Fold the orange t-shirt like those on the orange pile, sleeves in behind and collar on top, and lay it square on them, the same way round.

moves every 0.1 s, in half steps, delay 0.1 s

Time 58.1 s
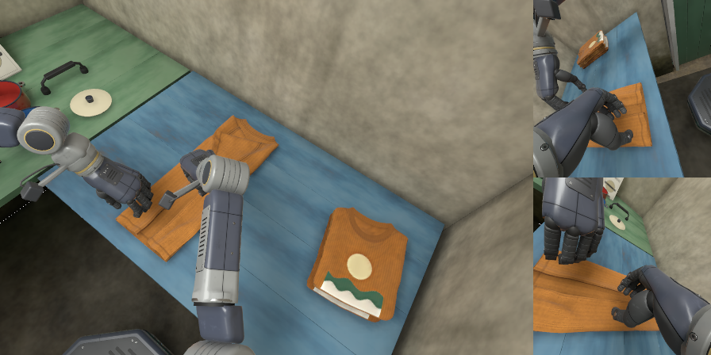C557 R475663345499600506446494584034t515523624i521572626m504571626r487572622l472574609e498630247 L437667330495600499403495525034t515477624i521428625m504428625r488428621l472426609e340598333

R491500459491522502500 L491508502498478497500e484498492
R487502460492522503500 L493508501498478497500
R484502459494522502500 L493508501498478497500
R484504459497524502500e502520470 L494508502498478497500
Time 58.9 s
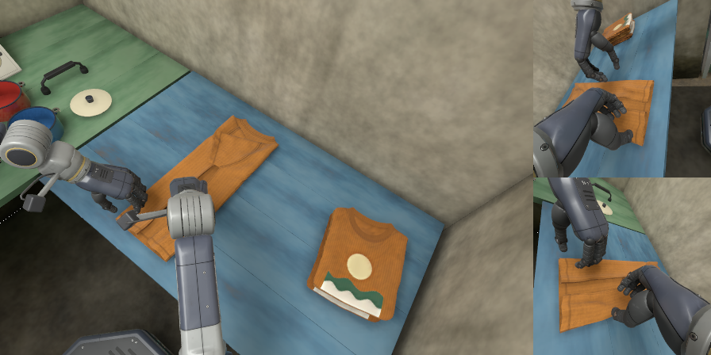C557 R469664328495600500478499598034t515523624i521572626m504571626r487572622l472574609e498640233 L434670331500600493400500491034t515477624i521428625m504428625r488428621l472426609e333598330

R482516464500522503500 L498512497499480498500e492504496
R481516466500522503500 L498512497499480498500e494510495
R482516471500520503500 L496512498499480498500e491518492
R481518472500518503500 L496512498499482498500
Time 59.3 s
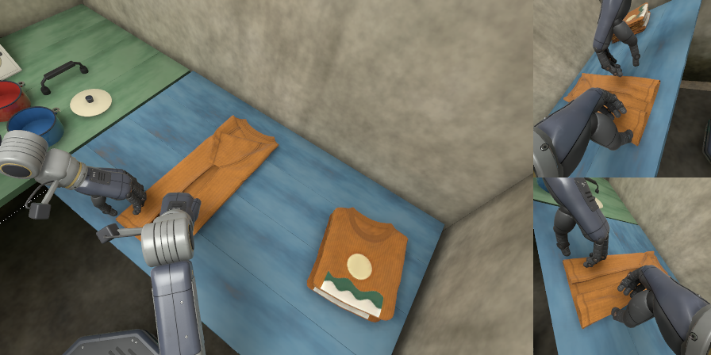C557 R465667321493600501495498600034t515523624i521572626m504571626r487572622l472574609e494647226 L434672331503600492403501476034t515477624i521428625m504428625r488428621l472426609e332600329

R482520474501518502500 L498512497499482498500
R482524476501518502500 L498512497499484498500
R480528480500516503500 L499510498499486498500
R481528485501512502500 L499508498500488500500
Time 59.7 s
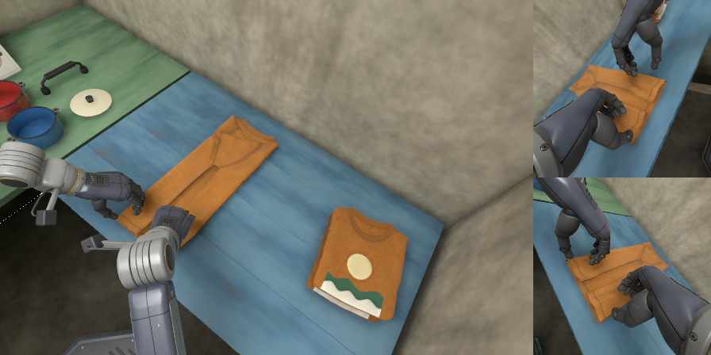C557 R461671315491600503509498600034t515523624i521572626m504571626r487572622l472574609e488653220 L433675331505599492407502463034t515477624i521428625m504428625r488428621l472426609e330606326

R483526488501510502500 L499508498500490500500
R490516490
R496506495500502500500 L500502497500498500500
hold
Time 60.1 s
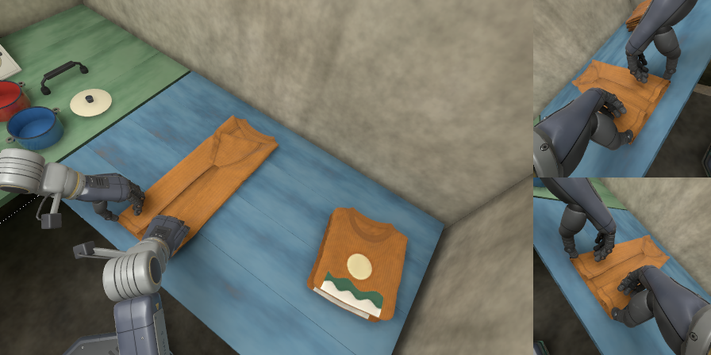C557 R458676313490599504517498598034t515523624i521572626m504571626r487572622l472574609e483656216 L433676331507599492410502457034t515477624i521428625m504428625r488428621l472426609e329610324

hold
R499502498
hold
R499504498
R500504497
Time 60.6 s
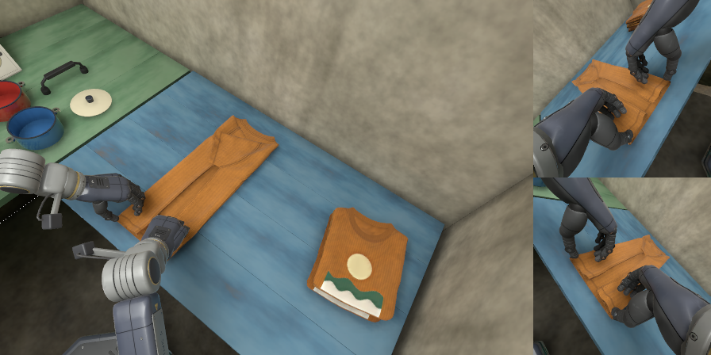C557 R458676313490599504517497598034t515523624i521572626m504571626r487572622l472574609e483656216 L433676331506599492410502456034t515477624i521428625m504428625r488428621l472426609e329610324

L499502498
hold
hold
R500506500 L499506498
R498514501 L500512500
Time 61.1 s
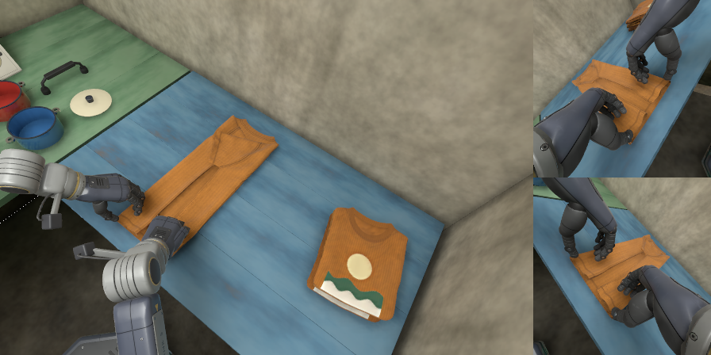C557 R458676313490599504517498598034t515523624i521572626m504571626r487572622l472574609e483656216 L433676331506599492410502456034t515477624i521428625m504428625r488428621l472426609e329610324

R498518501 L501518502
R498520501 L500520500e506506501
R500520503 L500520500e504508499
R500520503 L501520502e504510499
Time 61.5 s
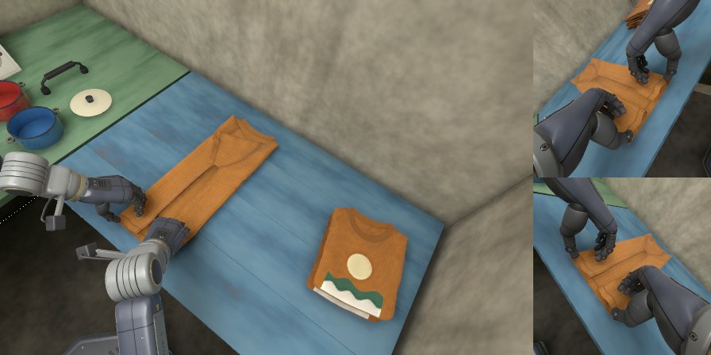C557 R458680313490599504517498598034t515523624i521572626m504571626r487572622l472574609e482657215 L433679331506599492410502456034t515477624i521428625m504428625r488428621l472426609e330612324

R498518501 L501518502e504510499
R500516500 L500516500e503508498
R500512500 L500512500e502506499
R499508498 L500508497e502504499
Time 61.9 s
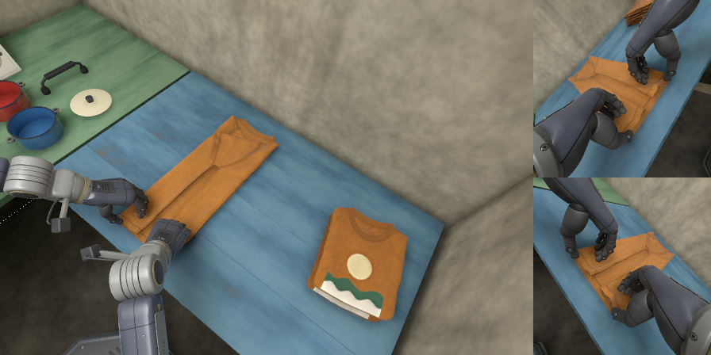C557 R458683314490599504517498598034t515523624i521572626m504571626r487572622l472574609e481657215 L434683332506599492410502456034t515477624i521428625m504428625r488428621l472426609e330614324

R499508498 L500508497e502504499
R500510497t500499500i500500499 Le500506497
L499506498
Rm501500500
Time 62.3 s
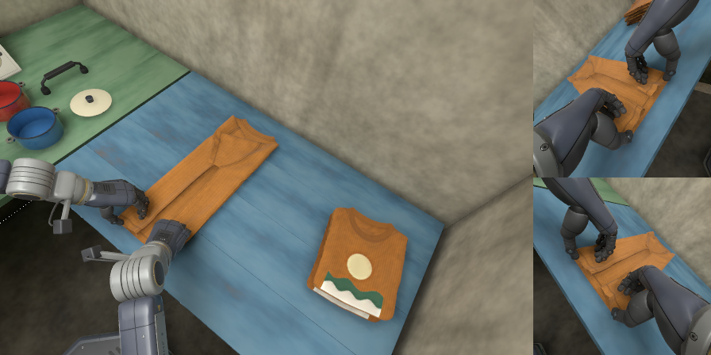C557 R458684314490599505517497598034t515523624i521571626m504571625r487572622l472574609e481658214 L434684332507599492410502456034t515477624i521429625m504429625r488428621l472426609e331615323

Rm501500500
Ri500499500 Lm500500501
Rt500503500i500497500m500496500r500496500l500496500 Lt500497500i500504500m500503500r500504500l500504500
R500508500t500504500r500495500l500495500 L500504500t500496500m500504500r500505500l500505500
R501508502i500496500m500496500r500495500 L501504502i500504500m500505500r500505500l500505500
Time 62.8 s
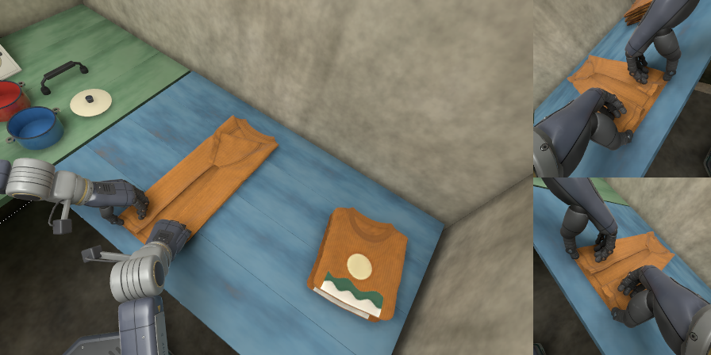C557 R458684314490599505517497598033t515523624i521571625m504571625r487571622l472573609e481658214 L434684332507599492410502456033t515477624i521429625m504429625r488429621l472427609e331615323

R504508502t500504500m500496500r500495500l500495500 L502504503t500496500i500505500m500504500r500505500l500505500
R504508502i500497500m500496500r500495500l500495500 L502504503t500496500m500504500r500505500l501505500
R504508502t500503500i500497500r500495500l500495500 L501504504i500505500m500504500r500505500l501506500
R504508502t500504501i500497501m500497501r500495500l500494500 L501504504t500496500i500505500m500504500r500505500l500505500
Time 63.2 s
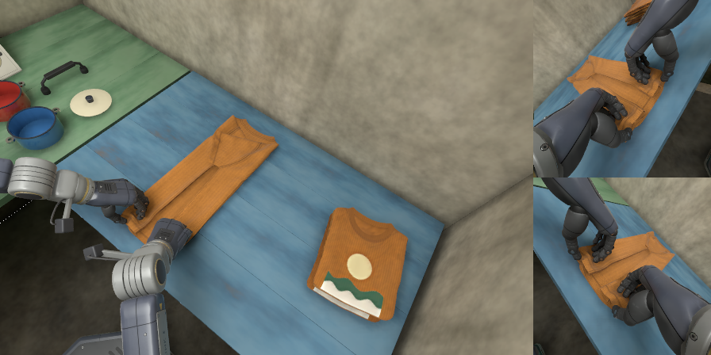C557 R458684315490599505517497598024t515527624i521567625m504564624r487564622l472566609e481657215 L434684332507599492410502456022t515472624i521435625m504435625r488436622l472434609e331615324

R504506502t500504500i500497500m500497501r500495500l500494500 L502504506t500496500i500505500m500504500r500505500l500505500
R504508502t500505500i500496500m499497501r500494500l500494500 Lt499496500i500505500m500504500r500505500l500505500
R504508502t499506499i500495500m499496500r500494500l500494500 L501504504t499496500i500505500m500504501r500505500l500505500
R504508502t499505500m500496500r500494500l500494500 L502504506t499495500i500506500m500504501r500505500l500505500
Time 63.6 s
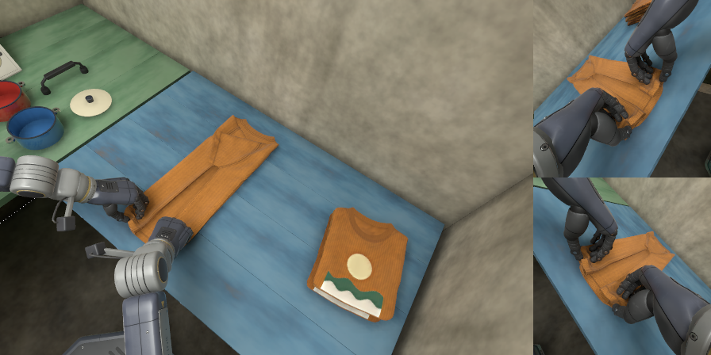C557 R459684316490599505517497598016t516531625i521563625m504560625r487558622l472559609e482657216 L435684333507599492410502457014t516469624i521441626m504440625r488442622l472441609e332614324

R505508504t499505500i500495500m500496500r500494500l501494500 Lt500495500i500506500m500504500r500505500l500505500
Rt500505500i500494500m500496501r500494500l501494500 L501506504t500494500i500506500m500505500r500505500l500505500
R506508501t500506500m500496501r500494499l501495500 L502506506t500494500i500507499m500505500r500506500l500506500
R506508501t500506500i500494500m500496501 Lt500493499i500507498m500505500r500506500l500505500
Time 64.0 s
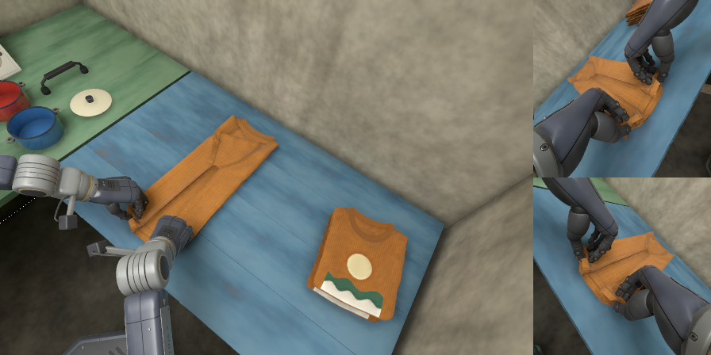C557 R459684317490599505517497599008t515534625i521558626m504556625r487552622l472552610e482656216 L436684334507599492410502457006t515466625i521446626m504444625r488447622l472446609e333614325

Rt500507499i500493499m500495500 L500506503t499492499i500506498m500505500
Rt499503499i500493499m500494500 Lt499496499m500506500
Ri499492498m500498499
R502510499t500512497i499495498m500497498 Lt500487496i499505498m500503498
